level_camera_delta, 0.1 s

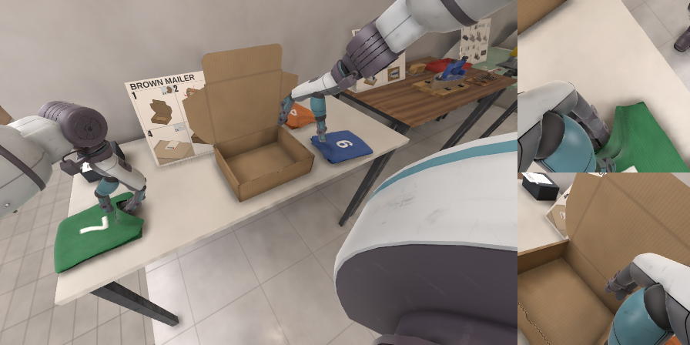R 130 332 511, 0 100 0, -76 0 65, 119, tips 21 -14 152, 30 130 154, 6 130 155. L -400 465 312, -52 80 -30, -68 -60 -42, 15, tips 22 -42 151, 30 -77 154, 6 -78 154. Base. Head -49 46. Camera 523, 0 72 70, 100 0 0

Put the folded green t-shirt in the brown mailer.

R500500500 L499494499501500498485t502483495i500513496m500508497
